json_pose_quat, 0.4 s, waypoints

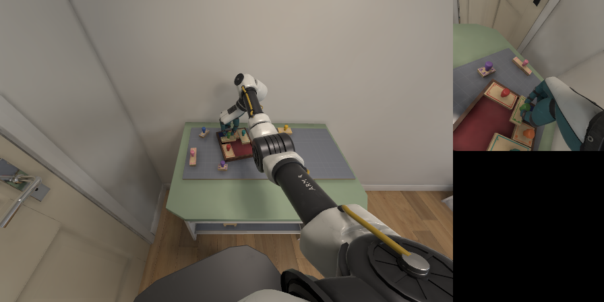R 620 -272 83, 0 1 -100, 16 99 1, 6, tips 15 31 125, 16 59 126, 7 45 63, -11 42 57, -22 42 52. Base. Camera 99 -35 622, 60 -26 -76, -38 -93 2
{"arm": {"position": [0.620, -0.272, 0.083], "rotation": [0.002, 0.083, 0.997, 0.003], "gripper": 0.006, "thumb": [0.015, 0.031, 0.125], "index": [0.016, 0.059, 0.126], "middle": [0.007, 0.045, 0.063], "ring": [-0.011, 0.042, 0.057], "little": [-0.022, 0.042, 0.052]}, "base": [0.000, 0.000, 0.000]}

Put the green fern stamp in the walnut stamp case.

{"arm": {"position": [0.619, -0.271, 0.079], "rotation": [0.005, 0.072, 0.997, -0.009], "gripper": 0.000, "thumb": [0.016, 0.040, 0.123], "index": [0.017, 0.051, 0.123], "ring": [-0.011, 0.042, 0.056], "little": [-0.021, 0.041, 0.052]}}
